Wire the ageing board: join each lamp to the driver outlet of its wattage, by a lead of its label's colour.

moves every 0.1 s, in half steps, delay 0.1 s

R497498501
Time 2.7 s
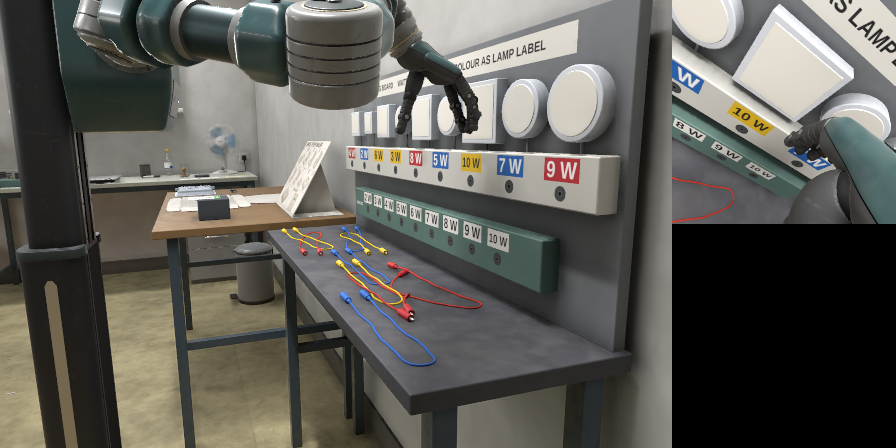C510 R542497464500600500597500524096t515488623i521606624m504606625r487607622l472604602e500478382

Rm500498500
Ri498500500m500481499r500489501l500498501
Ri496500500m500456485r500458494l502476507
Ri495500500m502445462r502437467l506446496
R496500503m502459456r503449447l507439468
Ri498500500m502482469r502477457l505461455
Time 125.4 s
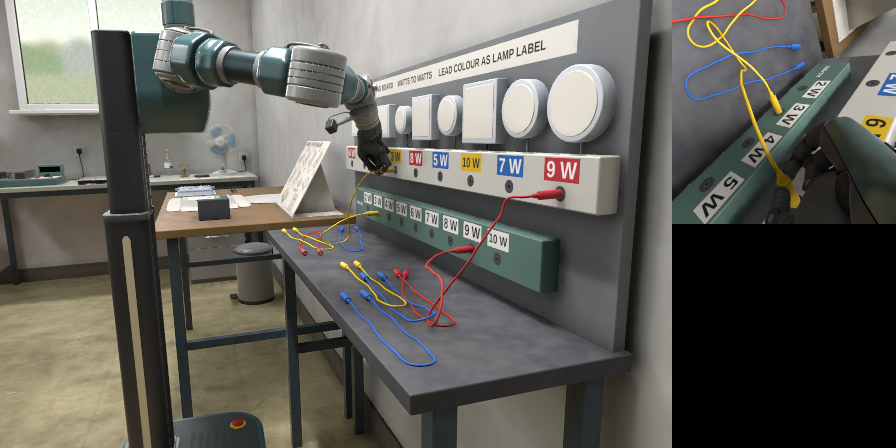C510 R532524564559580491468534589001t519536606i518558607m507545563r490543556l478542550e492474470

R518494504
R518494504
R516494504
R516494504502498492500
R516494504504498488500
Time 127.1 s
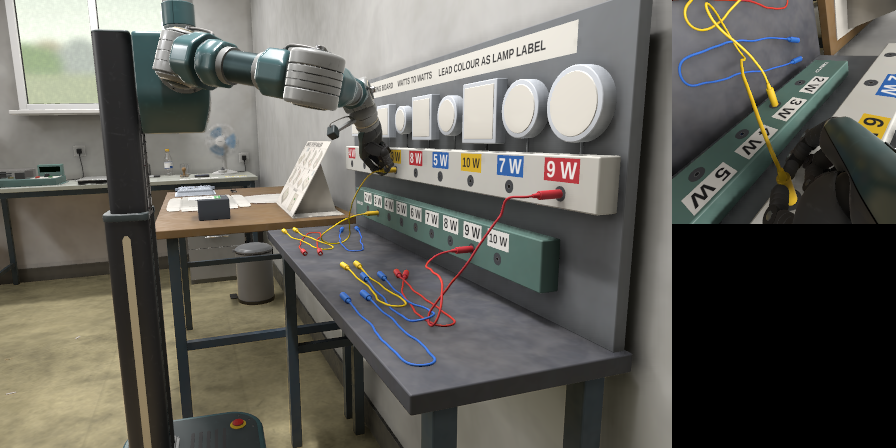C510 R534524565566575495468534588001t521536606i519559608m507545562r490543556l478542550e491475469

Rt500498501i500502500
Rt500497501
Rt499495501i499504499m500499502r500499501l500499501
Rt498495501i499505499m500498506r500499502l501497503
Rt497497499i499504499m500498507r500498506l500498505
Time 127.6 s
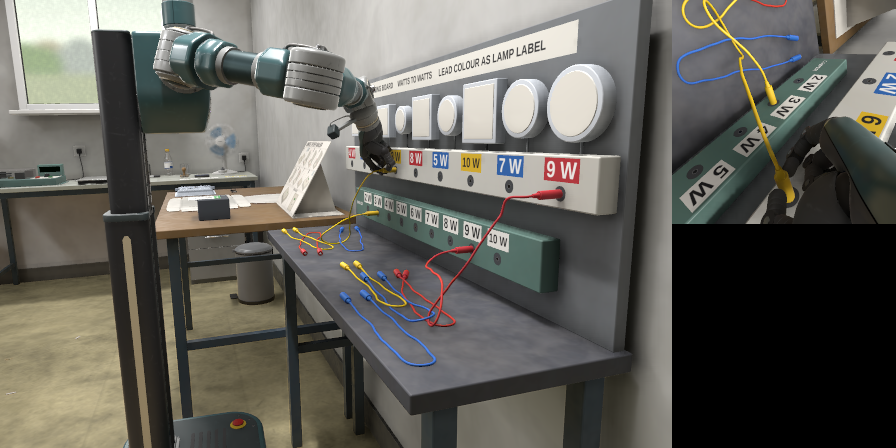C510 R534523565567574495469534589007t521531607i519563608m507545563r490542556l478542551e491474469

Rt497499499i499501500m500499507r500499504l501498509
Rm499500506l500499509
Rr500498503l500500508
R496496504r500498503l500501506
R482484508m500500501r500499503
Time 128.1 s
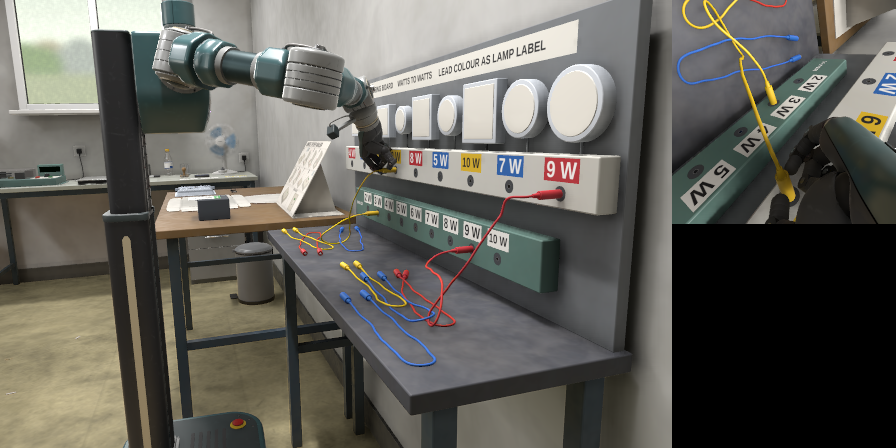C510 R534523564567574495469534589010t518530606i517565608m506543573r490540563l479539562e491475468

R464470515502504502500r500500502
R442470529506510506500
R429480545512518510500r500501501l500500498
R435502557518530514500m500501501r500501501
R453520559522540518500l500500497
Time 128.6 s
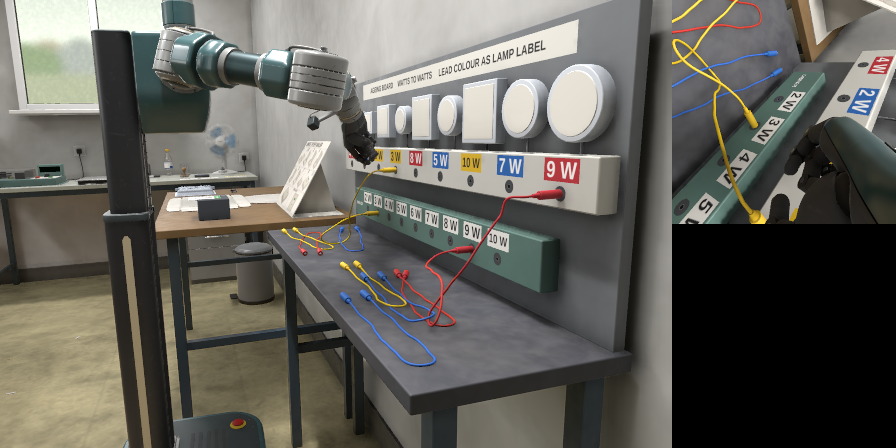C510 R524518570564577494474529592009t518530606i517565608m506543573r490540565l478540564e493475471

R469530556524542520500
R477532554526544520500l501500498
R481534550528544520500
R483534550526544520500
R485534548526542520500
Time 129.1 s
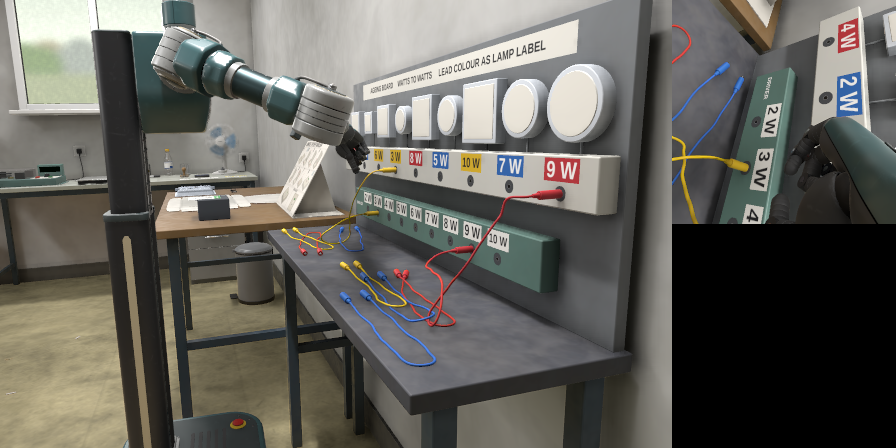C510 R514527586544589492513502599010t518530606i517565608m506544574r490540566l479540560e494489483

R485534550526542518500e487554540
R485534548526544518500
R485534548526544520500
R485534548526544520500
R485534546526544518500
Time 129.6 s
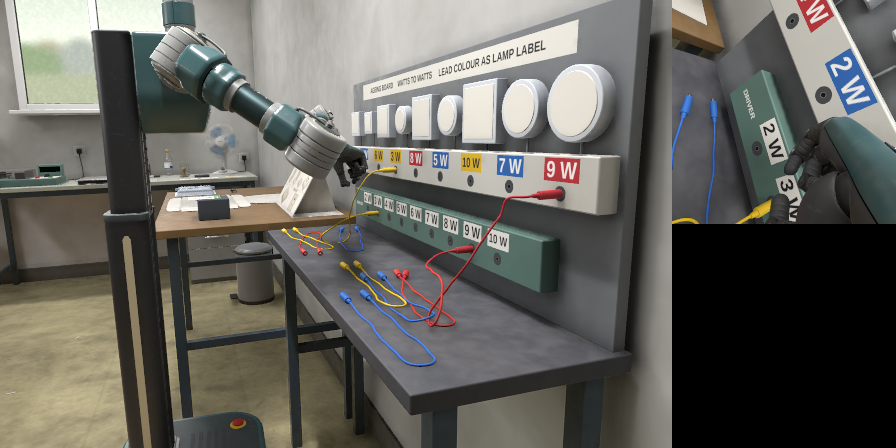C510 R510536599525597500552486584010t518530606i517565608m506544574r490540566l479540560e490504495

R485536546526542518500
R485536546526542518500
R485536548526544520500
R485536546526544520500
R483536546526544518500e453542549
